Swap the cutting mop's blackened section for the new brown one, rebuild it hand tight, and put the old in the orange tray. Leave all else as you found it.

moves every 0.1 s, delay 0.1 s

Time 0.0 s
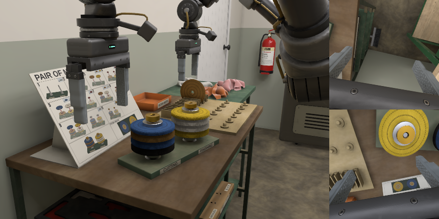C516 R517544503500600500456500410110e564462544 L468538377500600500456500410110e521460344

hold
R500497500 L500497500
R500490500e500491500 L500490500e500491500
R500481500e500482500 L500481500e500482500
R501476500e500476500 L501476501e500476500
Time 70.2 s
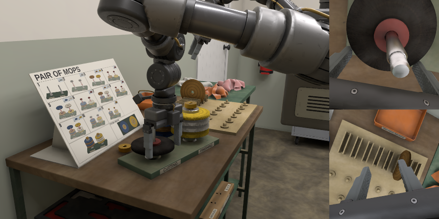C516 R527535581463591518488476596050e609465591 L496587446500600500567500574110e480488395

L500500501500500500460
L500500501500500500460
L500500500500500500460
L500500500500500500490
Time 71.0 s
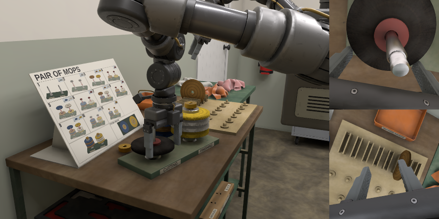C516 R527535581463591518488476596050e609465591 L496586446500600500567500574108e480488395

L501473500
L501471500
L500472500
L500473500
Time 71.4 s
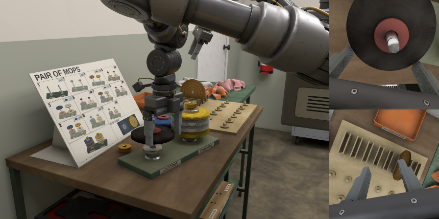C516 R527535581463591518488476596050e609465591 L496577446500600500567500574108e482481392

L500474500e508479495
L500479500
L500489500
hold
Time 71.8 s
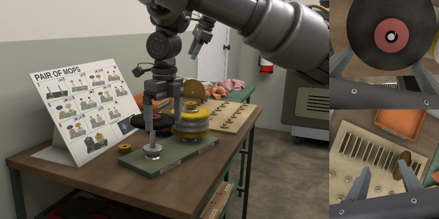C516 R527535581463591518488476596050e609465591 L496567446500600500567500574108e485473390

L500500500
hold
L500498500
L500490500
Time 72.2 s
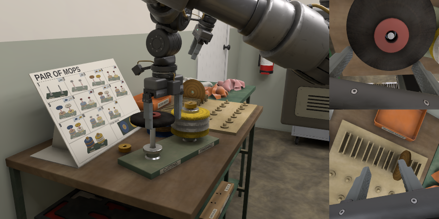C516 R527535581463591518488476596050e609465591 L496566446500600500567500574108e485473390

L500482502500502500500
L499481513500509500500
L497486527500517500500
L494492543500524500500
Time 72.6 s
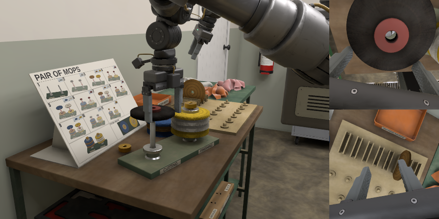C516 R527535581463591518488476596050e609465591 L496561447500600500571500571108e486470390

L493496553500528500500
L493499557500529501500e508497554
L493500557501529501500e511498554
L493499557501528501500e514499553
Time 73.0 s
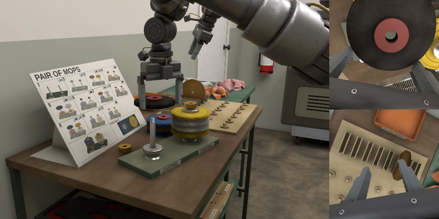C516 R527535581463591518488476596050e609465591 L493559466501600499591500541108e488468409

L493499557501529500500e516501554
L493500557501529500500e520502554
L492502557501529500500
L493508555501531501500
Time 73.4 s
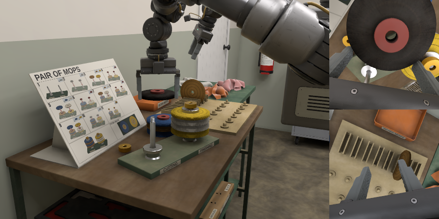C516 R527535581463591518488476596050e609465591 L491559489501600500600499503108e495468430

L493516550501533501500
L495532536501534501500
L496544521501533501500
L498548508500528500500e495534514
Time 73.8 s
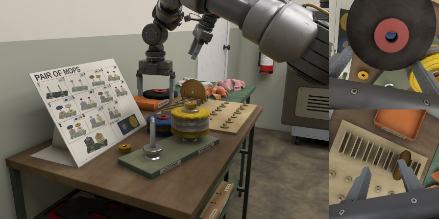C516 R527535581463591518488476596050e609465591 L489565509500600500591500459108e504475450

L499543502500522500500e491534507
L500531499500513500500e492525502
L500518499e495515500
L500506499
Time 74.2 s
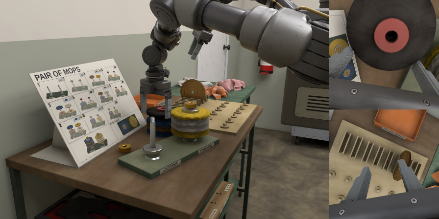C516 R527535581463591518488476596050e609465591 L488582511500600500574500433108e502487454

hold
hold
hold
L500500500
R501501501500501500500 L500500500500500500514
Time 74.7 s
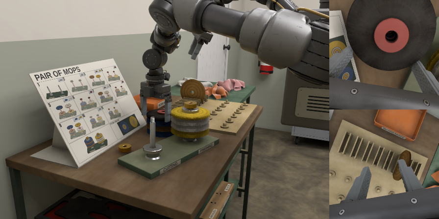C516 R527535581463591518488476596050e609465591 L488583511500600500574500433108e502489454

R505507507498506502500
R509514514496512504500 L500500499
R513519520494516506500 L498500497
R514520522494518506500 L495498495
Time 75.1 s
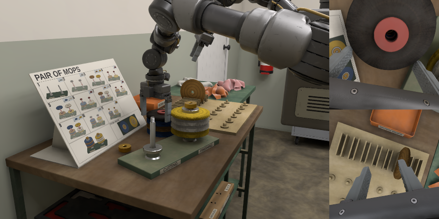C516 R529538585462591519499479598050e611468593 L488584510500600500574500433110e502489454

R514520522494518507500 L495488495
R513520521494517507500 L498475497
R513520521494517507500 L501461498
R514520521493517507500 L505452497500498500500
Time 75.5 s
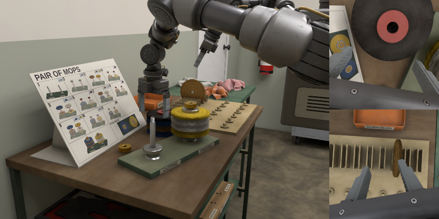C516 R535546594459589521524488596050e619477598 L487577509500600500574500433110e501485452

R514519521494516506500 L511451493500490500500
R512518519494515506500e520516506 L519455487500479500500
R507511511497510504500e512508503 L528463480500466500500
R503504504499504502500 L535470475500456499500e494478472
